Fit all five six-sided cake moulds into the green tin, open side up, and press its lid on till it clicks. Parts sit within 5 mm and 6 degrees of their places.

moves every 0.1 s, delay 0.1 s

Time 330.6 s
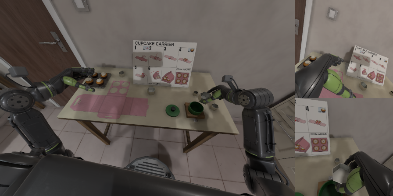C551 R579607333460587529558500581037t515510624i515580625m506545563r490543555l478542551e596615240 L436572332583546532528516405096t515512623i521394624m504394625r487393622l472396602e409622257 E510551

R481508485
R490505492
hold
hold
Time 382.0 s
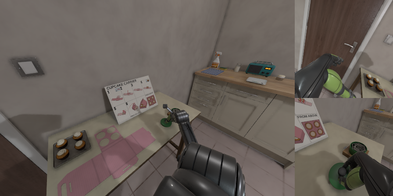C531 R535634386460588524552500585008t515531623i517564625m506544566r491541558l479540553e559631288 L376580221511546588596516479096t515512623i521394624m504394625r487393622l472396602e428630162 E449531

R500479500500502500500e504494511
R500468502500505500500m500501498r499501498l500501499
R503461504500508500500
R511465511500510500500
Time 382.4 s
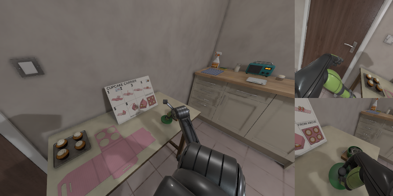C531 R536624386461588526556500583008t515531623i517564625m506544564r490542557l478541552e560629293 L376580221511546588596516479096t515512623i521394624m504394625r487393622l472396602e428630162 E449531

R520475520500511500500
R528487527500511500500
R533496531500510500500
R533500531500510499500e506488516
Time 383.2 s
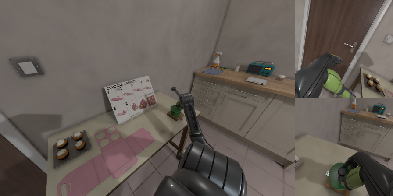C531 R557618406469588536576501564008t515531623i517564625m506545563r490542556l478542551e562620310 L376580221511546588596516479096t515512623i521394624m504394625r487393622l472396602e428630162 E449531

R502503501t504518494r500501500
hold
hold
R499500499500501499500
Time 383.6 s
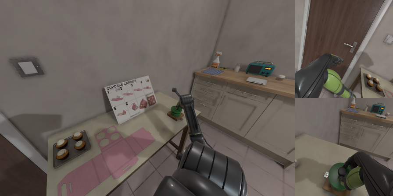C531 R559620407470588536577500564008t516531623i517564625m506545563r490542556l478542551e562620310 L376580221511546588596516479096t515512623i521394624m504394625r487393622l472396602e428630162 E449531

R499502499
R498505499
R499506500
R499506500
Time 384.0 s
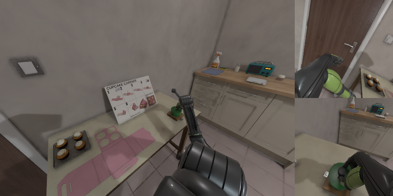C531 R558622407471588536577499563008t516531623i517564625m506545563r490543556l478542551e561621309 L376580221511546588596516479096t515512623i521394624m504394625r487393622l472396602e428630162 E449531

R499505499
R499503499
R499502500
hold
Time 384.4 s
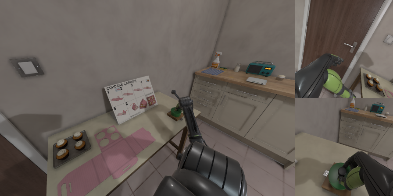C531 R559624407471588536577499563008t517531623i517564625m506545563r490543556l478542551e561622308 L376580221511546588596516479096t515512623i521394624m504394625r487393622l472396602e428630162 E449531

hold
Rt501512497i501488497r500501499l500500499
Rt501507499i500493499m500501499
hold
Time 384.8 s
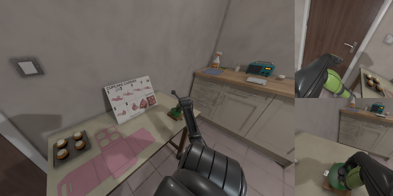C531 R558624407471589536577499563009t517531624i516564625m506545563r490543556l478542551e561622308 L376580221511546588596516479096t515512623i521394624m504394625r487393622l472396602e428630162 E449531

R500502499
R500505499
R499508499t500509497i500491497m500500501
R499511500t500511497i501489497
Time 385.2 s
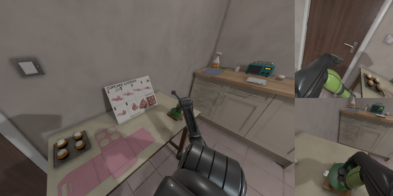C531 R559624407471588537577499563010t517530624i516564625m506545562r490543555l478542550e561622308 L376580221511546588596516479096t515512623i521394624m504394625r487393622l472396602e428630162 E449531

R499513500t500513496i501487496
R499516500t500515495i502485495
R499516500t500517495i502483495
Rt500519494i503481494
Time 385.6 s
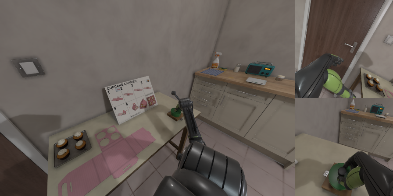C531 R559625408471588538577498564009t517531624i516564625m506545563r490543555l478542550e561623308 L376580222511546588596516479096t515512623i521394624m504394625r487393622l472396602e428630163 E449531

hold
Rt500519494i503480493
R499514500
R499511500497500501500
R499508500t499515496i501485496
R499505500t500505499i501495499
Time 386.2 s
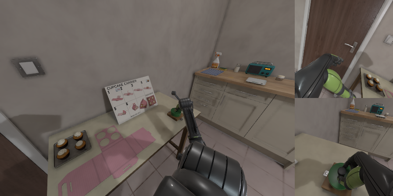C531 R559625408471588538577498563009t518531624i516564625m506545563r490543555l478542550e561623308 L376580221511546588596516479096t515512623i521394624m504394625r487393622l472396602e428630162 E449531

R499502500t500499500i500501500
R499502500t501497500i501503500
Rt500495500i500506500
Rt499481500i500519500m500499505r500498504l500499504
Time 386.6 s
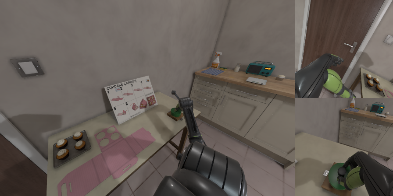C531 R559624407471588537577499563011t518529624i516565625m506545563r490543555l478542550e560622308 L376580221511546588596516479096t515512623i521394624m504394625r487393622l472396602e428630162 E449531

R499499500t498470500i499530500m500498507l500499503
R499490500t497468498i499532498m500498507r500498507l501498506
R500479500t498481498i499524497m500500506l501499502
R501465496t499499500i500501500m500500504r500500503l501498503e508487512
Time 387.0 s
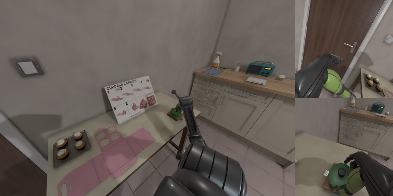C531 R558622407470588536577500563056t516499624i516596624m506543570r490541561l478540555e560622308 L376580221511546588596516479096t515512623i521394624m504394625r487393622l472396602e428630162 E449531

R502458488t500507501i499491502m500500503r500500502l501499503
R505461475i500489502r500500502l500500504
R507470466t500504501i500494501m500500501r500500502l500500502
R507481467r500500502
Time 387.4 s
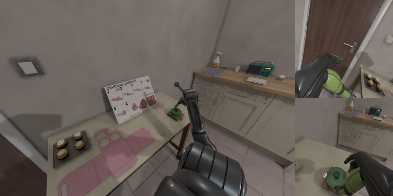C531 R560606400470588537577500563049t515503624i515591625m506543574r490541564l479539559e564618312 L376580221511546588596516479096t515512623i521394624m504394625r487393622l472396602e428630162 E449531

R505488474
R503494485r500499501
hold
hold
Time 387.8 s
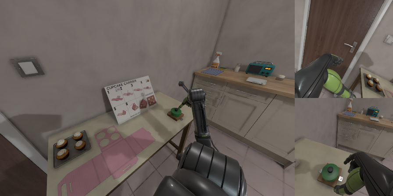C531 R562602391470588537577500563048t515504625i515590625m506543574r490540566l478539559e565619309 L376580221511546588596516479096t515512623i521394624m504394625r487393622l472396602e428630162 E449531

hold
hold
hold
hold
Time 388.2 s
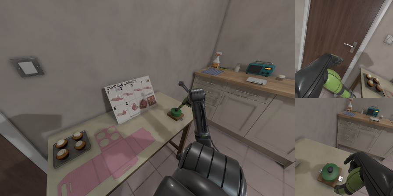C531 R562602391470588536577500563048t515504625i515590625m506543574r490540566l478539559e565619309 L376580221511546588596516479096t515512623i521394624m504394625r487393622l472396602e428630162 E449531

hold
hold
hold
hold
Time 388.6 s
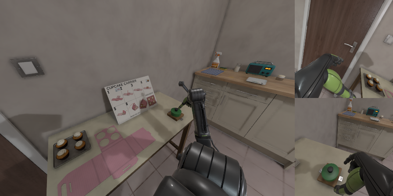C531 R562602391470588536577500563048t515504625i515590625m506543574r490540566l478539559e565619309 L376580221511546588596516479096t515512623i521394624m504394625r487393622l472396602e428630162 E449531

done
